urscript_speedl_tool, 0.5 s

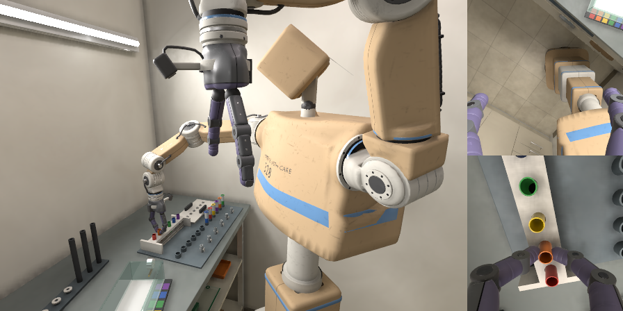R -328 570 937, 0 100 0, 82 0 -57, 10, tips 0 -13 145, 0 13 146. L -11 92 336, 0 100 0, -33 0 94, 126, tips 0 75 146, 0 -74 147. Base. Camera 646, 0 25 97, 100 1 0

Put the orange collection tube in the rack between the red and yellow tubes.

speedl(in_tool([0.001, -0.002, 0.005, 0.00, 0.00, 0.00]), a=5) # right
rq_move(255) # right
set_thumb([0.000, -0.022, 0.009]) # right
set_index([0.000, 0.033, 0.017]) # right
speedl(in_tool([0.000, 0.000, 0.000, 0.00, 0.00, 0.00]), a=5) # left
rq_move(0) # left
set_thumb([0.000, 0.000, 0.000]) # left
set_index([0.000, 0.000, 0.000]) # left
set_base([0.000, 0.000, 0.000])
